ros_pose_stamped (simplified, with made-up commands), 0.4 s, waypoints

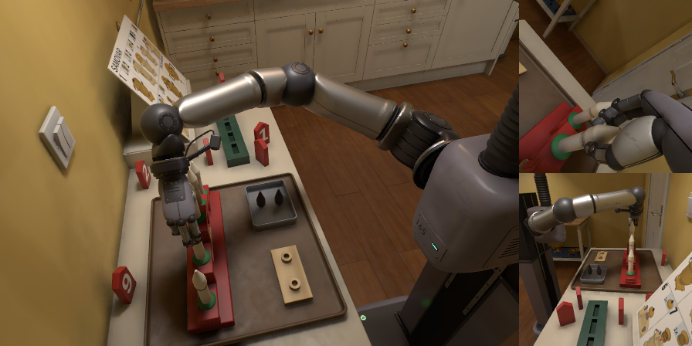R 547 -91 183, 0 0 -100, 0 100 0, 16, tips 12 25 104, 20 53 105, 5 54 105, -8 36 47. Base. Camera 471 297 666, -10 -72 -68, -98 20 -6
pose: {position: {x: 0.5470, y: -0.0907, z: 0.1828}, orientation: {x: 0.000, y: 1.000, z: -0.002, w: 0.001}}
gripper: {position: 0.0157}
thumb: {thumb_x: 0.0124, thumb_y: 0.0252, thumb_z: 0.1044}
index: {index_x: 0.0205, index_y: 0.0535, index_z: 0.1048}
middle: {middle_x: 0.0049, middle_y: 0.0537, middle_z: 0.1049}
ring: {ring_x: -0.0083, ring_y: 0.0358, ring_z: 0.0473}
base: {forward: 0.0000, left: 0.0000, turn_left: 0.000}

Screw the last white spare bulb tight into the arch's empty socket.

pose: {position: {x: 0.5454, y: -0.0921, z: 0.1812}, orientation: {x: 0.436, y: 0.900, z: -0.003, w: 0.003}}
gripper: {position: 0.0007}
thumb: {thumb_x: 0.0137, thumb_y: 0.0378, thumb_z: 0.1010}
index: {index_x: 0.0194, index_y: 0.0478, index_z: 0.1032}
middle: {middle_x: 0.0047, middle_y: 0.0477, middle_z: 0.1028}
ring: {ring_x: -0.0082, ring_y: 0.0351, ring_z: 0.0481}
base: {forward: -0.0001, left: 0.0001, turn_left: 0.000}
